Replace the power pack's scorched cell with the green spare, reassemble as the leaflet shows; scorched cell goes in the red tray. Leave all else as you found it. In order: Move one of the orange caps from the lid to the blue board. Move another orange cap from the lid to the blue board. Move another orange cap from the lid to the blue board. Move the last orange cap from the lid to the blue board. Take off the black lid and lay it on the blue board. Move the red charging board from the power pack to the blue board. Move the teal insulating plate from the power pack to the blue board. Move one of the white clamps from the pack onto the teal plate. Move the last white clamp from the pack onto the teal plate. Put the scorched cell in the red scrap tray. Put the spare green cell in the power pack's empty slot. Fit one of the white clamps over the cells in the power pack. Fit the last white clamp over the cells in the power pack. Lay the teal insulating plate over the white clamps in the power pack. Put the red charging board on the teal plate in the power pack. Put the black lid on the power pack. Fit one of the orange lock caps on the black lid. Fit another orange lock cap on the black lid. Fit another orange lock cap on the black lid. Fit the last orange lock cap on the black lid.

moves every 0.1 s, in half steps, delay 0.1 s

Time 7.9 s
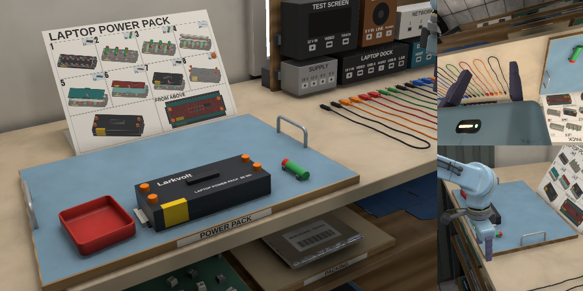C526 R593562424500600501411500454072e606490346

hold
B505500500
B518500500
B532499499
B541499499
B540500499
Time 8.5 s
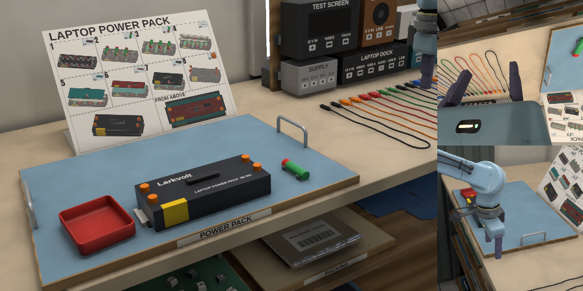C526 R589562432500600501411500454072e603490352

B528500500
hold
hold
hold
hold
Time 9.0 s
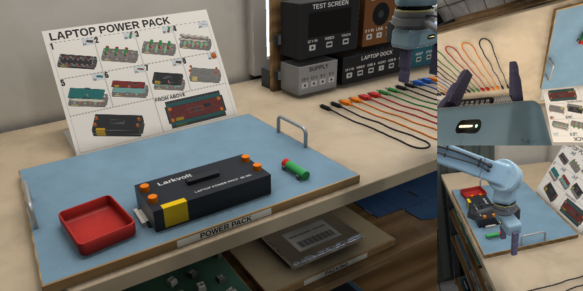C526 R585562440500600501411500454072e598490363

hold
hold
hold
R484506493500488500460
R463512487500476500460
R438514477500462500460
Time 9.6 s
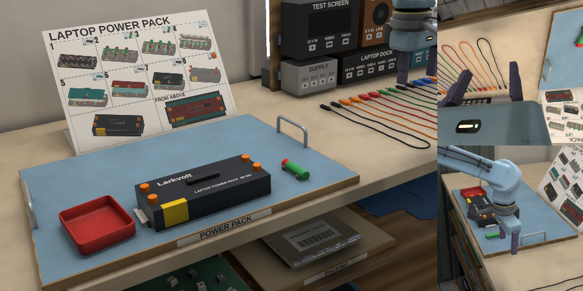C526 R584562440500600501413500451071e598490363

R422516470500450500460
R409520464500442500500
R402522462500436500500
R401522461498436501500
R401520461498436501500
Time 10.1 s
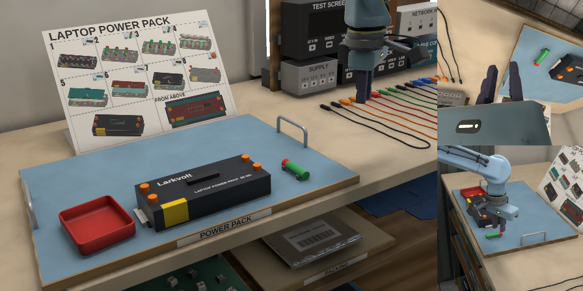C526 R559568431500600501451500413022e595490362

R399522462500434500500
R399522462500434500500
R401522461498434501500
R402522462498436501500
R411520466498444501500
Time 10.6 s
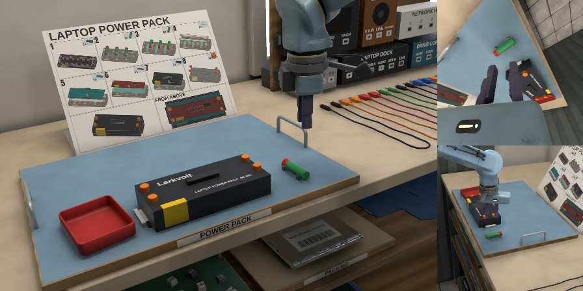C526 R535573421500600500505500400022e587492367

R423518471500452503500
R445516479501464502500
R464514486500478500500
R482508494500490500500
hold
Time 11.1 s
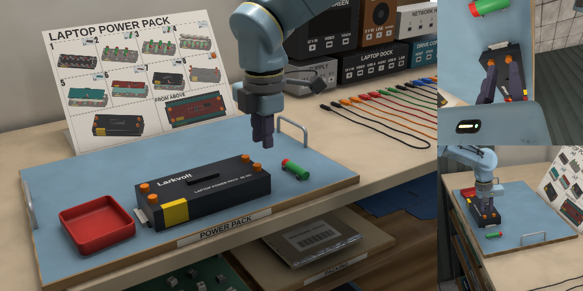C526 R516578414501600500544499410022e578494373

hold
hold
R496510495
R491520489
R488528486500498500500
R491530489
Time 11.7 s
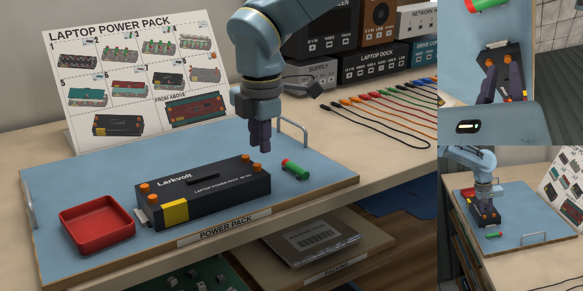C526 R516580413500600500544500410022e577495374

R495528494
R499524498
R500518503
R498512504
hold
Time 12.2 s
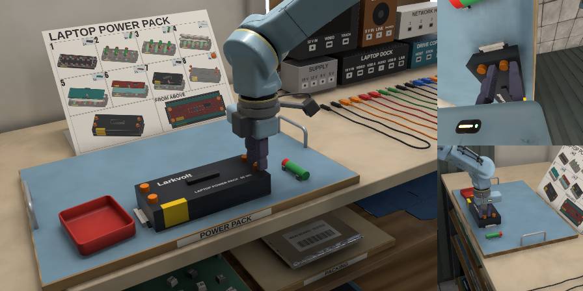C526 R514587412500600500545500411022e574496376

hold
R500500500500500500478
hold
R500500503
hold
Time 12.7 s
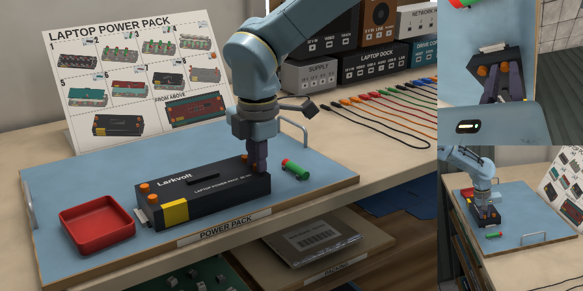C526 R514588412500600500545500411018e574496376

hold
hold
hold
hold
R500486500
R503474500
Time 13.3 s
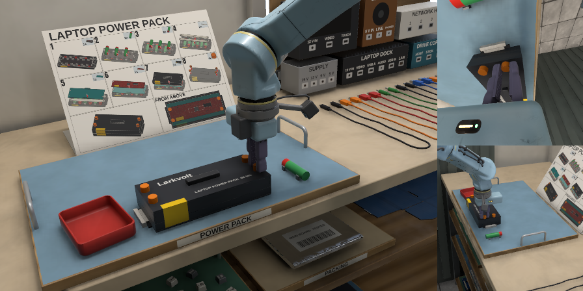C526 R513588412500600500545500411014e574496377

R511474504
R520494512
R534514518
R541524520
R536536517
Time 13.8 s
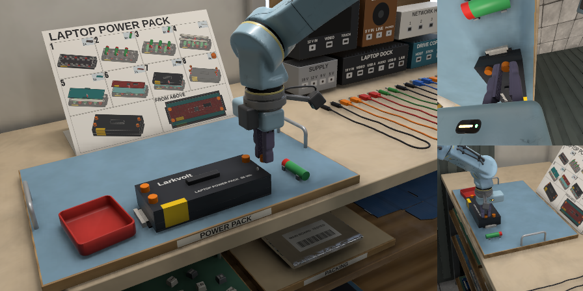C526 R518585414500600500545500411014e577495375

R522544510
R511544504
R504538502
R500526500
R499514498500500500510
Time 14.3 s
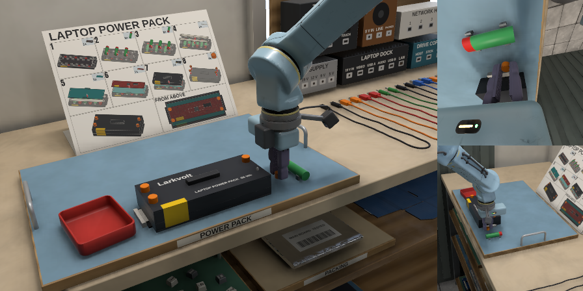C526 R523596417500600500545500411014e576496379

R500506500500500500508
R500502500
hold
hold
hold
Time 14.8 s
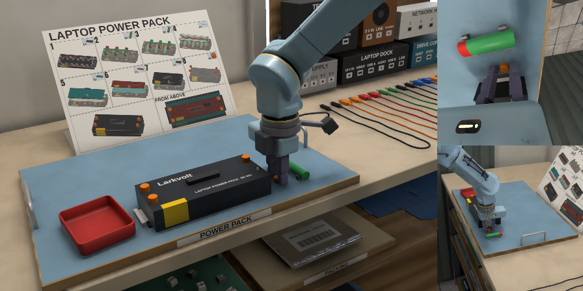C526 R523598417500600500545500411022e575497380

R502484499
R499468498
R487446503
R468434509
R451442513
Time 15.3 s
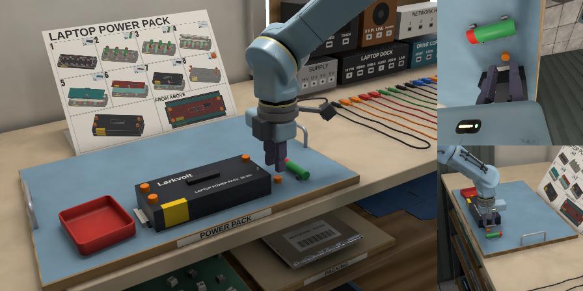C526 R521589417500600500545500411022e577496377

R439462515
R451490513
R467510507
R485522505
R496524501
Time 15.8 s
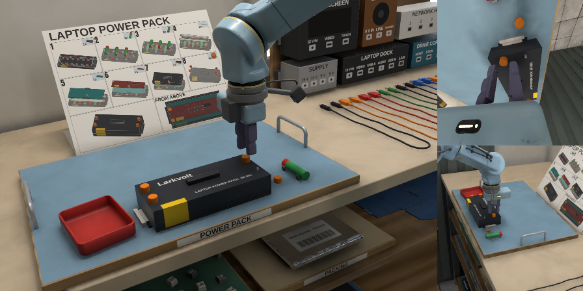C526 R510584420501600500545500411022e571498381

R498520501
R498514504
hold
hold
R500500500500500500478
hold
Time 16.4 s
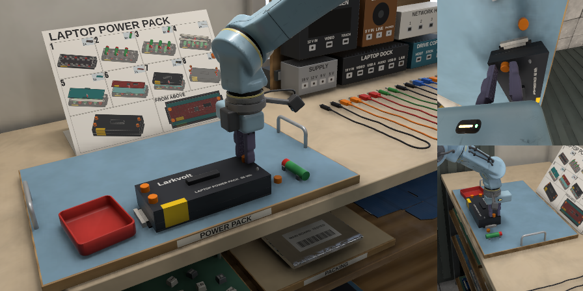C526 R509588421500600500545500411022e570499383

R498500501
hold
hold
hold
hold
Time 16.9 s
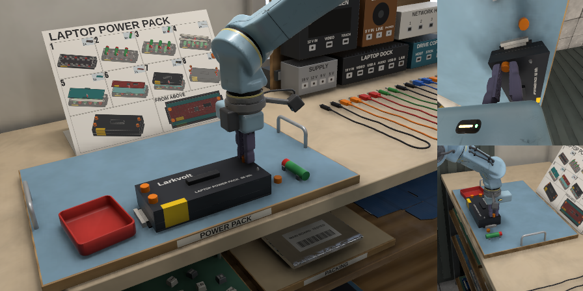C526 R509588421501600500545500411014e569500383

hold
R500486500
R501474502
R510474505
R522492510
R536512517
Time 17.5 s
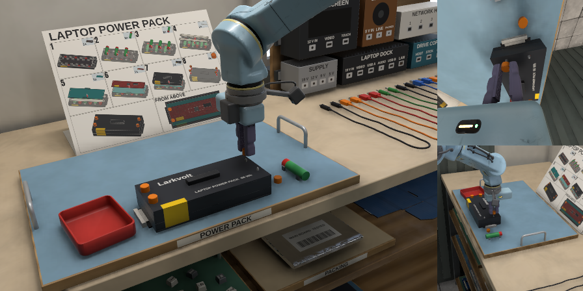C526 R510584421500600500545500411014e571499382

R542526522
R534538518498502501500
R522544510
R512544505
R504538502
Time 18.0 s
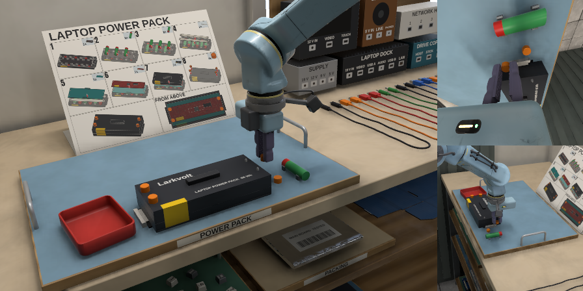C526 R518592426500600499545499410014e573499384

R500526500
R500516500502500499510
R500504500502500499508
hold
R500500500
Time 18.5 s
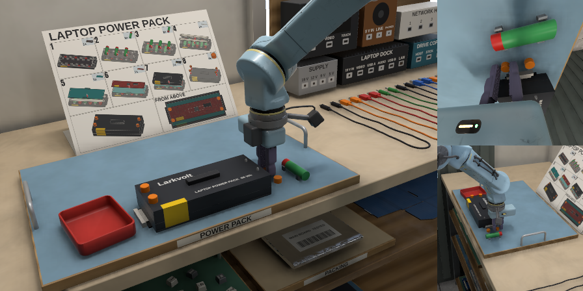C526 R519598426501600500545500410022e571500386

hold
hold
R500486497
R499468496
R487446490
R469434485
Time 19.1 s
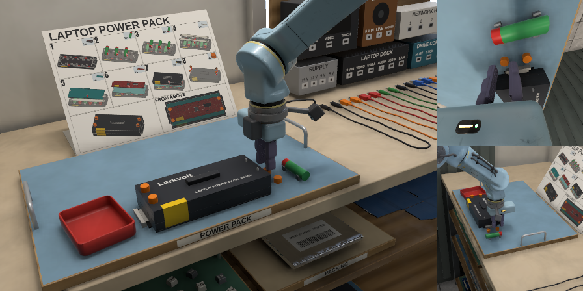C526 R519593425500600500544500410022e573499384

R445440473
R426456463
R417476458
R411486455
R409494454
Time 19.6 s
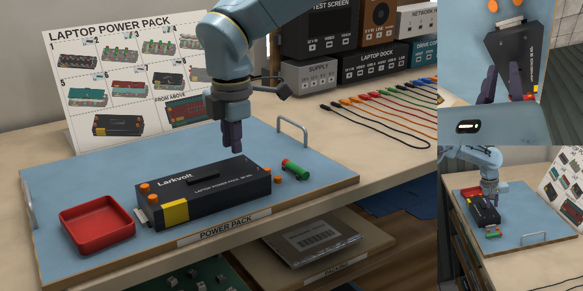C526 R504581417500600500544500410022e569499381

R407500453
R411506455
R411508455
R418508459
R428510464
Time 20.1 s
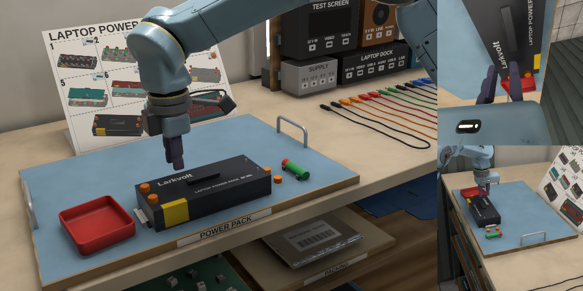C526 R477581404501600500545499410022e553507381

R448510473
R467508483
R485502492
hold
R500500500
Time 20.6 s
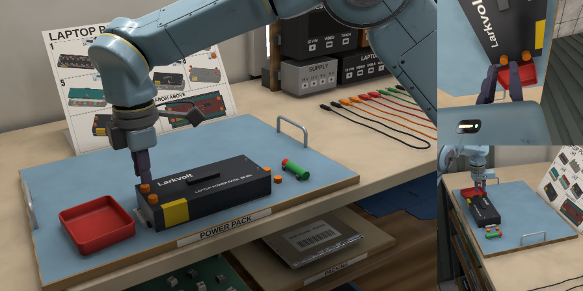C526 R466583399500600500544500410022e543513381

hold
R501504502
R501514502
R500526503
R497524503
R498514504
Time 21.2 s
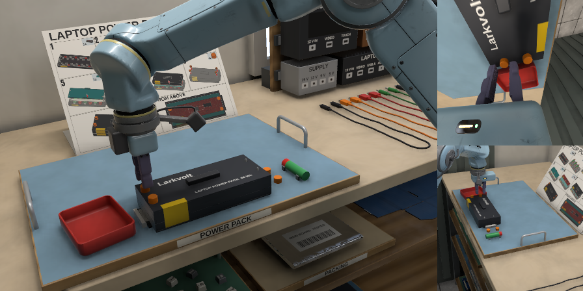C526 R467586399500600500545500410022e542513381

hold
R498502501
R500500500500500500478
R500500500
hold
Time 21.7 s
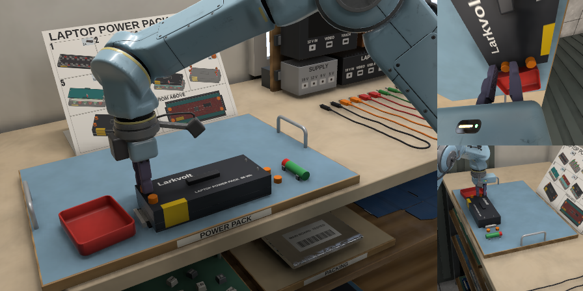C526 R466588400500600500544500410018e542514382

hold
hold
R500500500
hold
hold
R500486500
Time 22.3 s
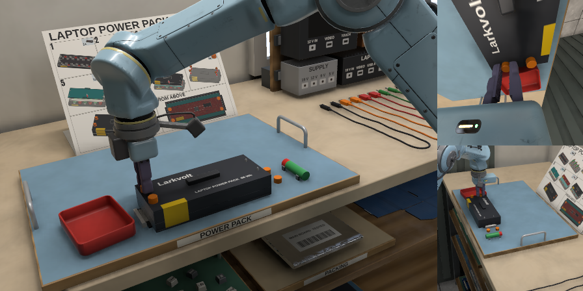C526 R466588400500600500544500410014e542514382

R498474501
R493474514
R486490527
R478506545
R474512553
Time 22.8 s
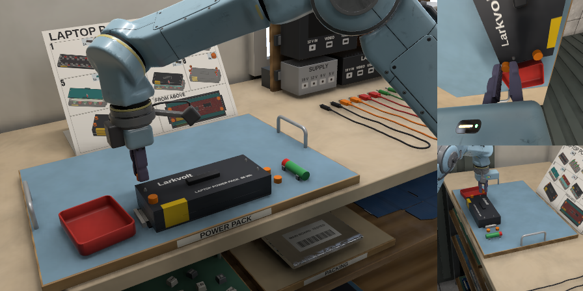C526 R464584404500600500545500410014e541515383

R476522546
R485530531
R493536514
R498540504
R500538500
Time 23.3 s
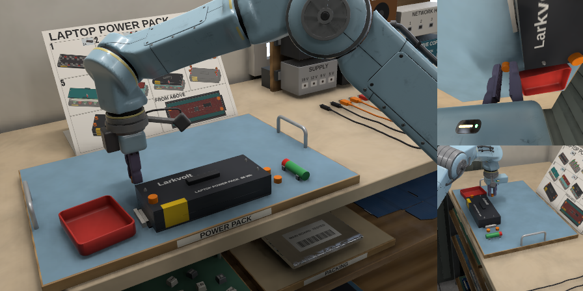C526 R460590412501600500545499410014e535523388

R500534500
R502524499
R502514499501500502510
R500506500500500500508
R500502500
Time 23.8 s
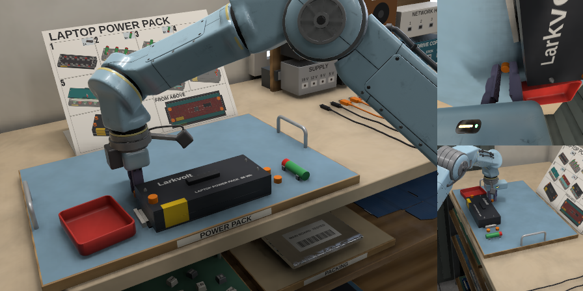C526 R460597412500600500544500410016e534524389

hold
hold
hold
R500486500
R502470499
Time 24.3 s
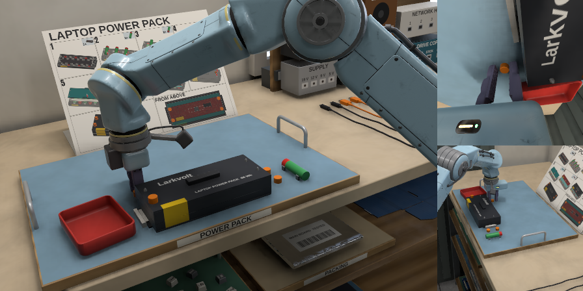C526 R460598412501600500545499410022e534524389

R500454497
R500448497
R507454486
R515464471
R525474450
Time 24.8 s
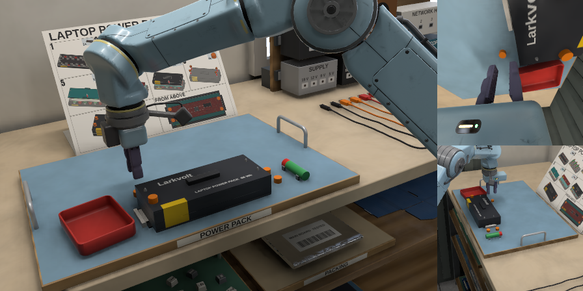C526 R461586410500600500545500410022e536521387

R532484433
R536494428
R534500432
R525504450
R515508469500500500500
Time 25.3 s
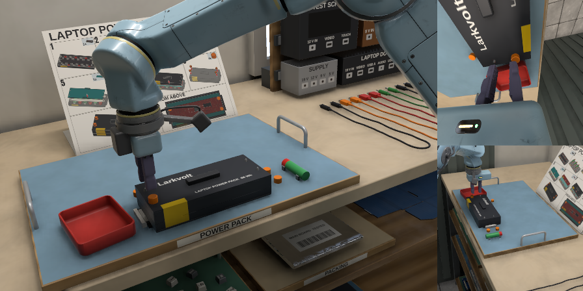C526 R470583393500600500545500410022e545510379

R507516486
R502520496
R498516501
R498510504
R500506503
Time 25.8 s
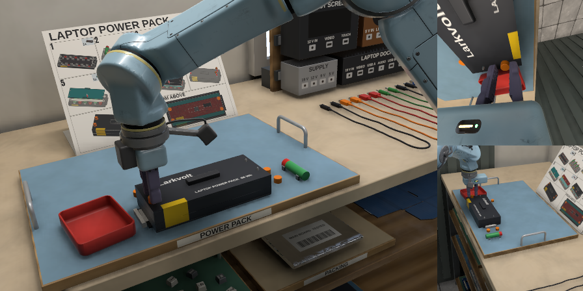C526 R471587390500600500545500411022e546509377

hold
R498502501500500500478
hold
hold
hold
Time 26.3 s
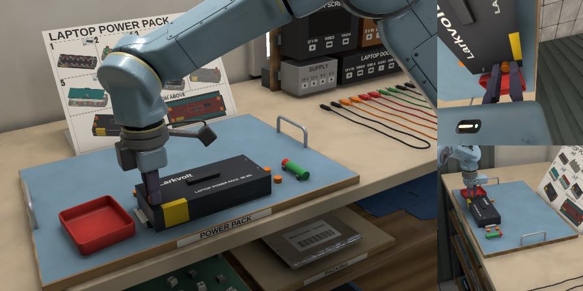C526 R471588391500600500545500411014e546510377

hold
hold
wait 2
R500486500
R497474503
R491470511
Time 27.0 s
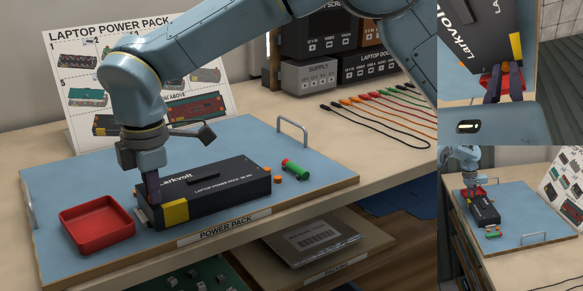C526 R471587391500600500545499411014e546510377

R478482524
R463494540
R451502550
R447516555
R451530550
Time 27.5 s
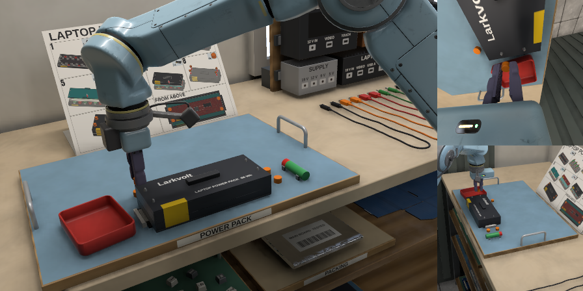C526 R465582397500600500545500411014e540515381

R463542537
R477550522
R491548511
R498544504
R500530500
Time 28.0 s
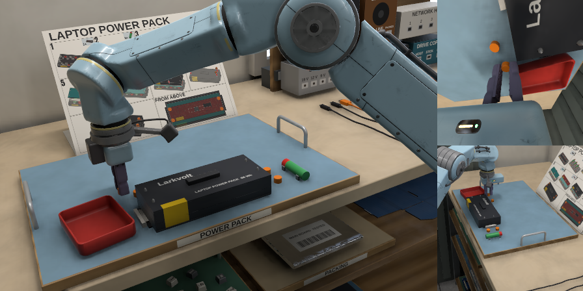C526 R454594407500600500545500411014e531526387

R500516500500500500510
R500504500500500500508
hold
R502500499
hold
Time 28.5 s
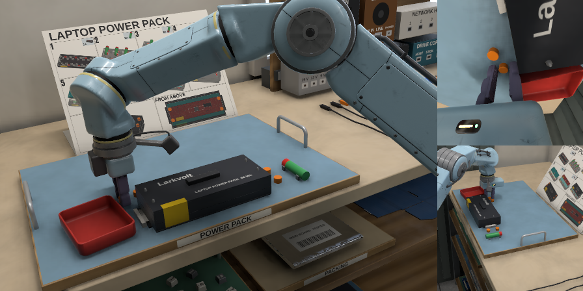C526 R454598407500600500545500411022e530527387

hold
hold
R500486500
R500470500
R500454500
